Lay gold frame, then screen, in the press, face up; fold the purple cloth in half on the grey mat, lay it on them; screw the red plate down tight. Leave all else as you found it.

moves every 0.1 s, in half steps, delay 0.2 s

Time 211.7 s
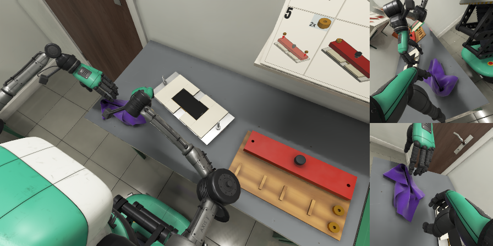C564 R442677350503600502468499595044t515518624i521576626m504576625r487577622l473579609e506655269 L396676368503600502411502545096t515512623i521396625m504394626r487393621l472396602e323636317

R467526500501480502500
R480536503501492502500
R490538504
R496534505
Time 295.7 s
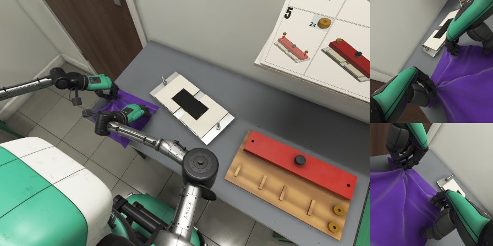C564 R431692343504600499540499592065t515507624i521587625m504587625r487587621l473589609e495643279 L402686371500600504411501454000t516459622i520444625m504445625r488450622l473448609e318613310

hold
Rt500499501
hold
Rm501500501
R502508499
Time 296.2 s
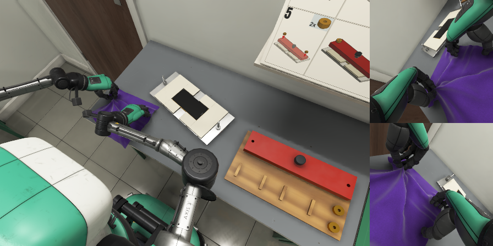C564 R431692343503600499540499592065t515507624i521587625m504587625r487587621l473589609e495643279 L402686371500600504411501454000t516459622i520444625m504445625r488450622l473448609e318613310

hold
Rt500501500i500497500m500497500r500497500l500499500
R501508502t500507500i500492500m500492500r500491500l500493500
R502506503t500510500i500488500m500488500r500488500l500490500
R503506505t500506500i500488500m500488500r500488500l500490499
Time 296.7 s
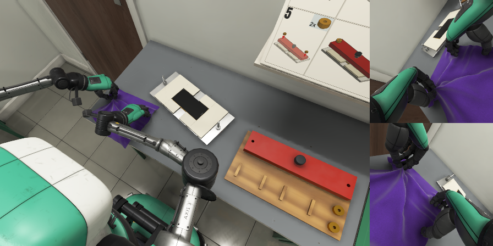C564 R431692343503600499540499592064t515507625i521586625m504586625r487587621l473588609e495643279 L402686371500600504411501454000t516459622i520444625m504445625r488450622l473448609e318613310

R503506505t500498500i500488500m500487500r500488500l500490500
R503506505i500488500m500487500r500488500l500489500
R503506505t500501500i500493500m500495500r500497500l500495500
R502506503497500499500t501510500i500496499m500501499r500499500l500497500
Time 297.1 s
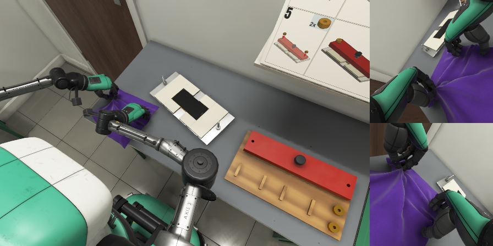C564 R432692345504600500540499592051t515507625i521574626m504572626r487569622l473573609e495643279 L402686371500600504411501454000t516459622i520444625m504445625r488450622l473448609e318613310

R502506503t501517499i500494498m500500499l500498500
R502506503t501519498i500492498m500497499r500498500
R503506505t501518498i500491498m500495499r500496500l500496500
R505506508t501516498i500492499m500494499r500495500l500495500
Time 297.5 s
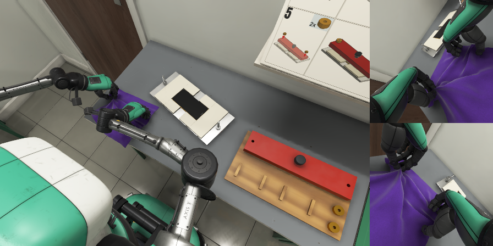C564 R432692346504600499540499592043t515511625i521570625m504569625r487567622l473568609e494643279 L402686371500600504411501454000t516459622i520444625m504445625r488450622l473448609e318613310

R505504508t501513498i500494499m500494499r500495500l500495500
R505506508t501512498i500495500m500495500r500495500l500495500
R505504508t501510498i500495500m500495500r500495500l500495500
R504506507t501510498i500496500m500496500r500495500l500496500
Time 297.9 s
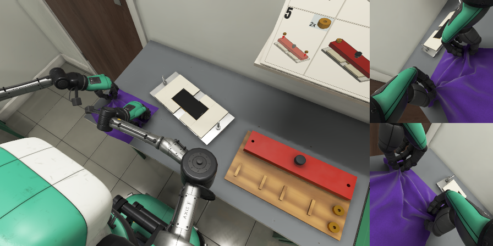C564 R433692347504600498540500592018t515526623i521558623m504561624r487561622l472562609e494643279 L402686371500600504411501454000t516459622i520444625m504445625r488450622l473448609e318613310

R504506507t501508498i500495499m500496499r500495500l500496500
R503504505t501506499m500496500r500496500l500496500
R503504505i500498500r500497500l500496500
R502504503t500501501i500500501r500497500l500496500
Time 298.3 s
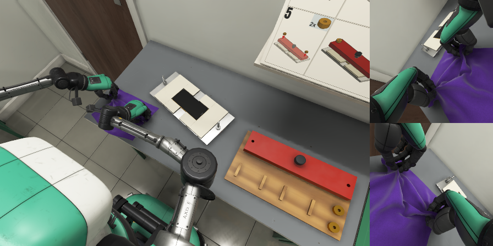C564 R433692348504600499540500592004t516535621i521552623m504555623r487554622l472557609e494643279 L402686371500600504411501454000t516459622i520444625m504445625r488450622l473448609e318613310

Rt500500501m500498501r500496500l500496500
Rt500499501i500501502m500499501
Rt500498501m500499501r500497500l501498500
Ri500500501m500499500r500498500l501498500
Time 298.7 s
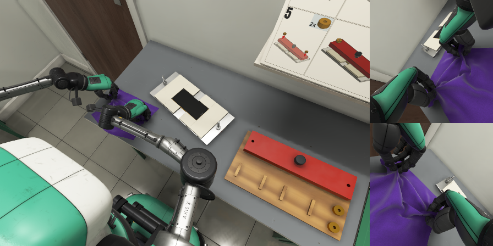C564 R433692349504600499540500592003t516534623i521551623m504553624r487550622l472552610e494643279 L402686371500600504411501454000t516459622i520444625m504445625r488450622l473448609e318613310

Rt500499501m500498500
hold
Rt500500501i500500501
R502506499t500506499i500497500m500497500
R503504501t501512497i500494498m500496499
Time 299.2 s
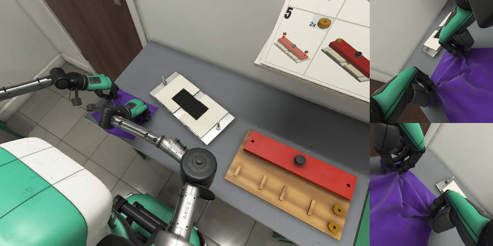C564 R433692349504600499540500592002t516533623i521550624m504551625r487547622l473549610e494643279 L402686371500600504411501454000t516459622i520444625m504445625r488450622l473448609e318613310

Rt501516495i499492497m500494498
Ri499491497
hold
R503504501t501516495m501496499
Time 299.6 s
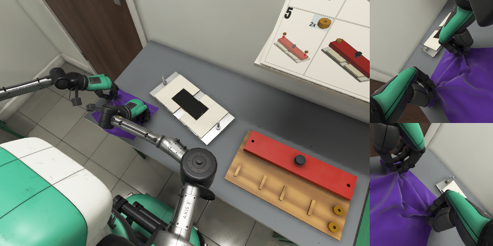C564 R433692349504600499540500592000t516535624i521549625m504547624r487547622l473549610e494643279 L402686371500600504411501454000t516459622i520444625m504445625r488450622l473448609e318613310

Ri499490496
Rt501517495
Rt501517494m501496498
R501494497t502520493i499489495m500495497 L499496498
R500480496i499488495 L498488497
R496466493 L496482493
R495460492t501519493 L496480490
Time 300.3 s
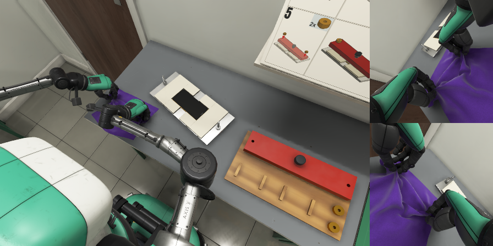C564 R433692349504600499540500592000t516535624i521548625m505546625r487547622l473549610e494643279 L402686371500600504411501454000t516459622i520444625m504445625r488450622l473448609e318612309

R495462492m502496498 L496480490
R496466493e502476503 L496482493
R498476497e502474503 L498488497
Re501486502 L499494498
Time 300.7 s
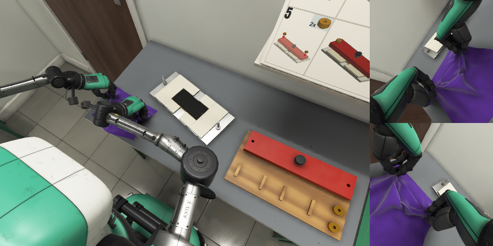C564 R433684347504600499540500592000t516536624i525547625m503546625r487547622l473549610e494640280 L401682370500600504411502454000t516459622i520444625m504445625r488450622l473448609e318608307

R500498500
hold
hold
hold
R495480489500502500500e502478503 L496480493500502500500
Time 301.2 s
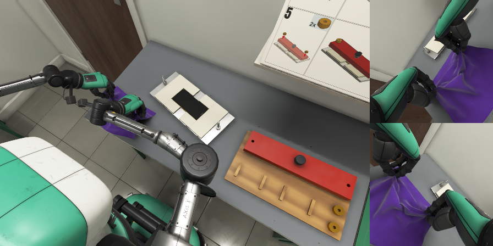C564 R432681347504600499540500592000t516536624i525547625m505546625r487547622l473549609e494637280 L401681369500600504411501454000t516459622i520444625m504445625r488450622l473448609e318607307

R492458479500504500500t502520492m500495497e503454505 L490458485500504500500t501485494i500512496
R489438471500504500500t502521492e500434504 L489442479500504500500
R486432466500506500500e497424502 L485434476500504500500m500507497r500501500l500501500
R476436458500506500500e490420499 L476438470500506500500t501484493i499512495
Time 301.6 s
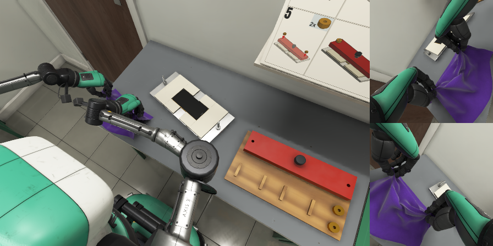C564 R431675344504600499541500591000t516536624i525547625m504546625r487547622l473549610e495632281 L400675368500600504410502456000t516459623i521444626m504445625r488450622l473448609e317604304

R470448455498506501500e485428498 L467450466498508501500
R470476460497506499500e481458500 L466478472498506501500t501483493
R476512470499506498500e482494504 L475512483498504501500
R494540494e493516504 L494540501
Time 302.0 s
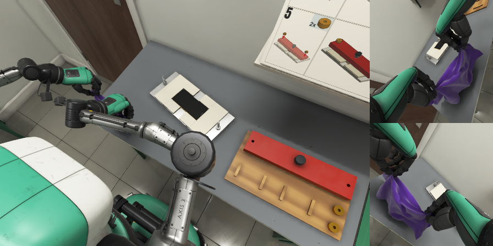C564 R426663335503600499545499589000t516537624i525547625m504546625r487547622l473549609e493616281 L394663361500600505408502460000t516459623i521445626m504445625r488451622l473449609e315598294

R512556516e507536503 L511556517500502500500
R525558529498500501500 L524560527
R530556533 L530554533
R532550536e515546498 L533548538500500500500
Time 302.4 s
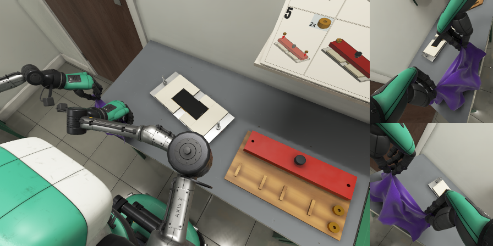C564 R426672335504600498547500588000t516537624i525547625m504546625r487547622l473549609e491618281 L394672362500600504408501461000t516459623i521444626m504445625r488451622l473449609e314599294

R533546538e514552496 L534546540
R533544538e513556494 L534544540
R533542538e510546494 L532540539
R530534533e508532495 L528532534
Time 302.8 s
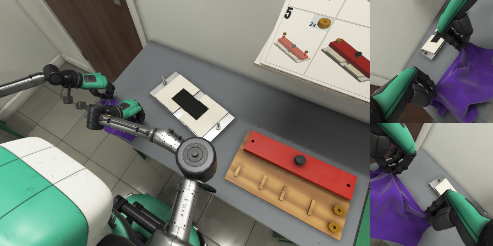C564 R433683343504600498547500588000t516537624i525547625m504546625r487547622l473549609e494628281 L401683370500600503408501462000t516459623i521444626m504445625r488451622l473449609e317611307

R526522531e506524494 L526522531
R523516526e504528495 L524516527
R521514522e502522496 L522512524
R514508515 L514506515
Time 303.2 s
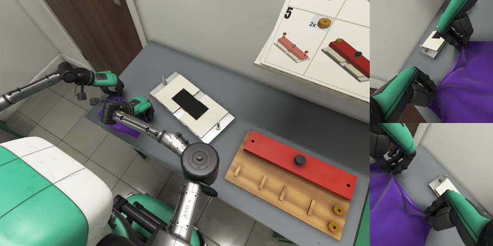C564 R439689350504600498547500588000t516537624i525547625m504546625r487547622l473549609e495635280 L407690377500600503408501462000t516459623i521444626m504445625r488451622l473449609e320630314

hold
R500500500
R499500498 L499500498502500499500
hold
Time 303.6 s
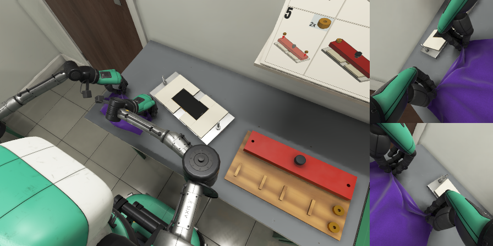C564 R441691353504600498547500588000t516537624i525547625m504546625r487547622l473549609e496638280 L409691380500600503408501462000t516459623i521444626m504445625r488451622l473449609e323638317

hold
R504500502500504500500 L504498510500502500500
R506500506500506500500 L506496517500506500500
R507500507500508500500 L509496522500508500500
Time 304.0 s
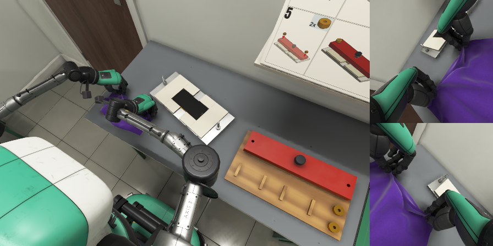C564 R441691353504600498547500588000t516537624i525547625m504546625r487547622l473549609e496638280 L409691380500600504408501462000t516459623i521444626m504445625r488451622l473449609e323638316

R509498506500508500500 L511498521500508500500
R509498506502508499500 L510498520501508502500
R508498505502506499500 L507498519501506502500
R505500504500504500500 L505498511
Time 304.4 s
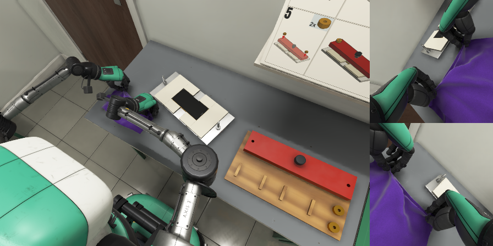C564 R443691355503600498552500585000t516537624i525547625m504546625r487547622l473549609e495638280 L412691385500600504406502467000t517459623i521444626m504445625r488451622l473449609e327644319

R503500501
hold
hold
hold
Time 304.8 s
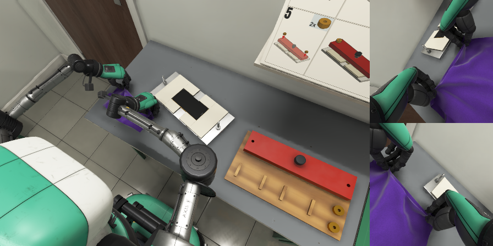C564 R443691355503600498555500584000t516537624i525547625m504546625r487547622l473549609e494638280 L413690387500600504405501469000t517457622i522444626m504448624r488451622l473449609e330647321

R502504499 L498504501
R502506499 L498506501
R502506499 L498506501
hold
L500502500
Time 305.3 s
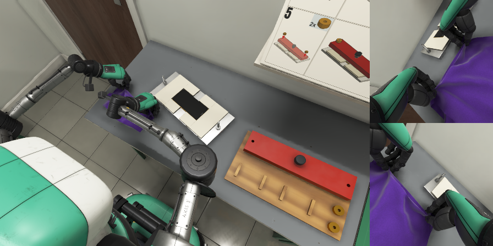C564 R443691355503600498555500584000t516537624i525547625m504546625r487547622l473549609e494639280 L413691386500600504405501469000t517457622i522444626m504448624r488451622l473449609e330647321

hold
R501502497
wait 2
Rt501512495i496495497m500502499r499506501l498506501 Lt500493497i499506497m500498500r499494501l498495501
Rt500497499i497512501m500516501r500514501l498516501 Lt499509501i499493500m500487502r500488500l498487501
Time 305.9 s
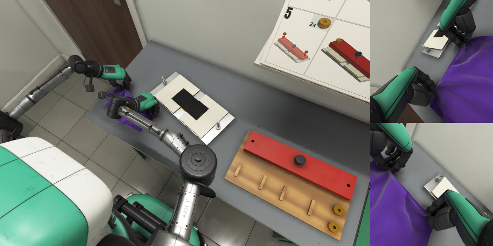C564 R443691355503600498555500584000t516537624i525547625m504546625r487547622l473549609e494639280 L413692386500600504405501469000t517457622i522444626m504448624r488451622l473449609e330647320

Rt499486501i498521502m500520501r500525501l499523500 Lt498520502i500485500m500486501r500479500l499482500
Rt500483501i500524500m500521500r500517499l501517499 Lt498523502i500484500m500485500l501482499
Ri499518499r501510498 Lt499514501i500490500m500490500
Rt500493500i499512498m500506500r501503499l501504499 Lt500505500r500496500
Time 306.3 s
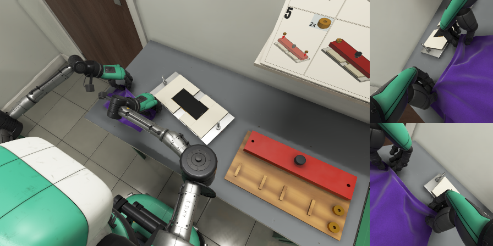C564 R443692355503600498555500584010t515533623i522557626m504560625r487562623l471565611e494639280 L412692387500600504405501469013t516465623i521437625m504438625r487438622l471437610e330647320

Rt500496500i499502499
Ri499499500r500501500
Ri500497501
R500502500
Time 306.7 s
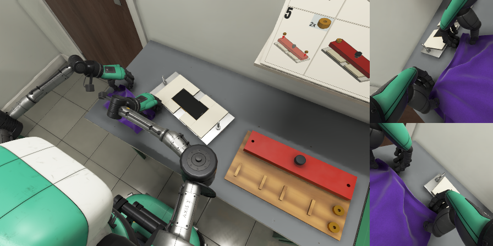C564 R443692355503600498555500584038t515520624i521575624m504572625r488572622l472575609e494639280 L413692387500600504405501469036t515479624i521428625m504428625r487428622l472426609e330647320

R501502502 L501500502
R504502502t501500501 L502502503
R505502504 L505502504
R505502504 L505502504
R505502504t501503500 L505502504
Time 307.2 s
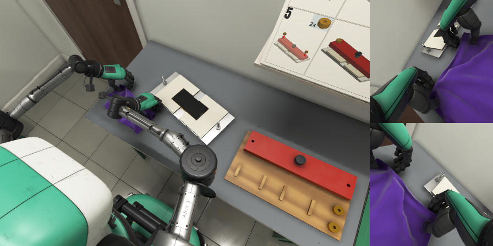C564 R444692355503600498555500584038t515519624i521572625m504572625r488573621l472575609e494639280 L413692387500600504405501469036t515479624i521428625m504428625r487428622l472425609e330648321

R505502504 L505502504
R506502506t500505499 L505502504
R506502506t500506499 L505504504
R506500506 L503504505
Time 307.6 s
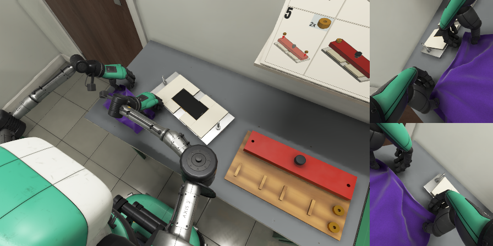C564 R444691356503600498554500584040t515517625i521572625m504572625r488573621l472575609e494639280 L414692388500600504405501469036t515479624i521428625m504428625r487428622l472425609e331649321

R506500506t500504500 L503504505t500498500
R506502506 L506502506
R505502504 Lt499497500
L502504503t499496500
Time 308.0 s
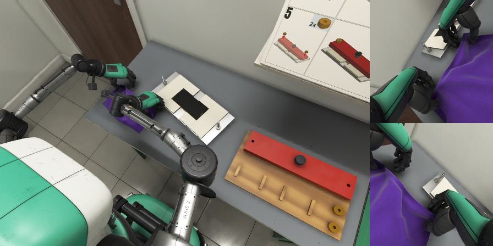C564 R445692357503600498555500584035t515522624i521572625m504572625r488573621l472575609e494639280 L414692389500600504405501469038t516481624i521428625m504428625r487428622l472425609e332650322

R504502502
hold
Rt499501499m500502500
L503502501t498497500
R501486502m500503500 L503488501
R501468502 L501470502t499497500
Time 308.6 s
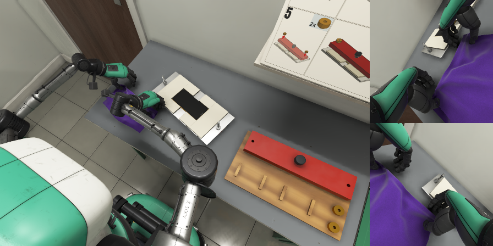C564 R446691357503600498554500584034t515522625i521572625m504571625r488572621l472575609e494639280 L415692389500600504405501469037t516479625i521428625m504428625r487428622l472425609e333650322

R501458502t500499501m500503501 L500458500t500500499
R500460500t500498501m500500501 L499458498t501502500
R499472498m500499500 L499472498
R499488498
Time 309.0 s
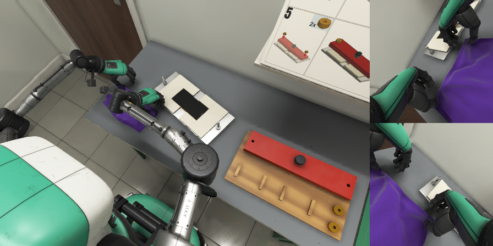C564 R446687358503600498555500584035t515523624i521572625m504573625r488573621l472575609e495637280 L415688389500600504405501469034t514476625i521428625m504428625r487428622l472425609e333649323

hold
L500500500
hold
hold
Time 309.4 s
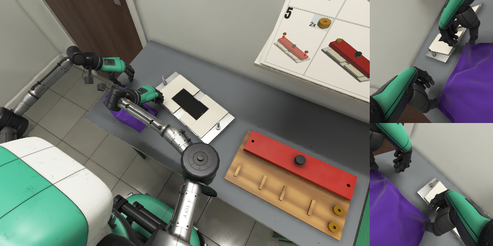C564 R446683358503600498555500584036t514521625i521572625m504573625r488573621l472575609e495635280 L415684389500600504405501469036t515479625i521428625m504428625r487428622l472425609e333648323

L481498493500502504500
L461500487501502509500
L444498483501502513500
L436498481502502515500
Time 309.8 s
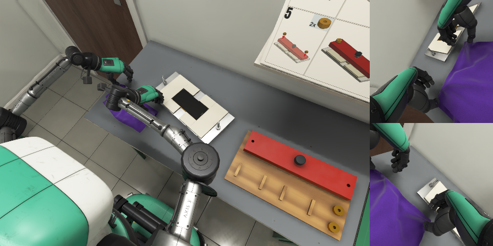C564 R446683358503600498555500584036t514521625i521572625m504573625r488573621l472575609e495635280 L412684388498600504405499470036t515479625i521427625m504428625r487428622l472425609e332647323

L432498479502504515500
L434500477501504516500
L441500478500502514500
L450502480500502512500
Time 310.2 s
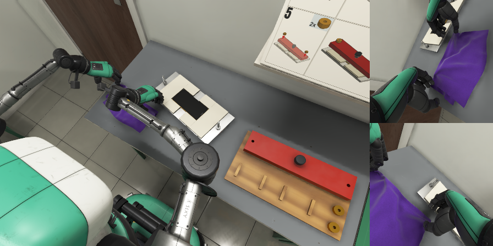C564 R446683358503600498555500584036t514521625i521572625m504573625r488573621l472575609e495635280 L398684384487599506405489471036t515479625i521427625m504428625r487428622l472425609e324637318

L465508477
L477512479
L489510486
hold
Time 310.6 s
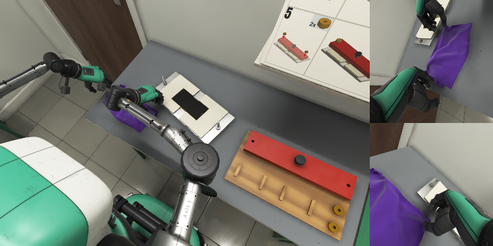C564 R446683358503600498555500584036t514521625i521572625m504573625r488573621l472575609e495635280 L389685380481598507405483472036t515479625i521427625m504428625r487428622l472425609e318622312

hold
hold
hold
L501504497501500502500
L498516497
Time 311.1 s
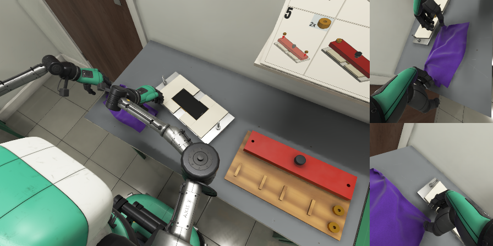C564 R446683358503600498555500584036t514521625i521572625m504573625r488573621l472575609e495636280 L388686379481598507405483472036t515479625i521427625m504428625r487428622l472425609e318619311

L497524495
L495526496
L498520497
L499512498
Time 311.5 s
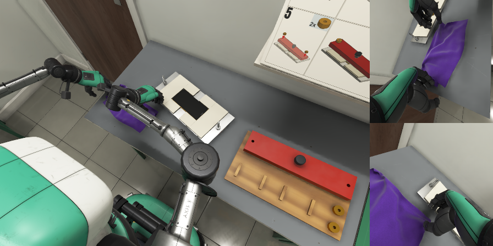C564 R446683358503600498555500584036t514521625i521572625m504573625r488573621l472575609e495635280 L387689378480598507406483472036t515479625i521427625m504428625r487428622l472425609e318619311

hold
hold
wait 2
L495504496
L492504491
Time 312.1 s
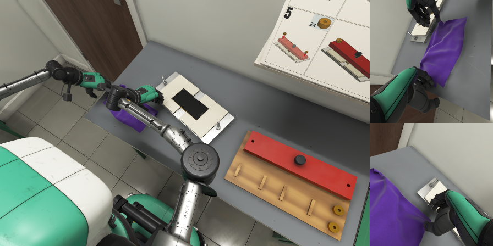C564 R446683358503600498555500584036t514521625i521572625m504573625r488573621l472575609e495635280 L387691378480598507405483472036t515479625i521428625m504428625r487428622l472425609e318619311

L487504487
L485504483i501501500
L485504483i501502500
L485504483i501503500
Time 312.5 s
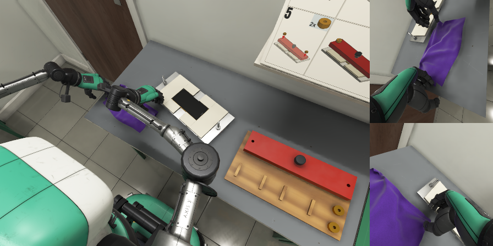C564 R446683358503600498555500584036t514521625i521572625m504573625r488573621l472575609e495636280 L386691377481598508405483472037t515479625i520426625m504428625r487428622l472425609e317616310

L487504487i501504500
hold
Li501505500
hold
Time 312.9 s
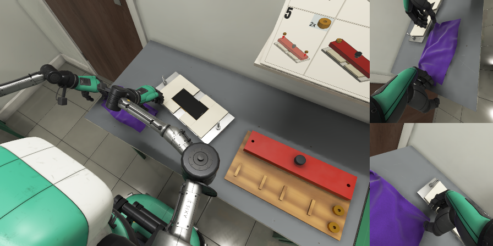C564 R446683358503600498555500584036t514521625i521572625m504573625r488573621l472575609e495636280 L384691374481598508405484472037t515479625i521426626m504428625r487428622l472425609e317611307

hold
R497506499500494500500t501496500i500504500m500504500r500504500l500504500 L498484497t500504500i501500500m500496500r500495500l500496500
R493512497502488499500 L504466500498498501500i501499499
R491514496502486499500t500497500 L526464512500488496500i500497500
R491514496500486500500 L551478522500476488500i499497500
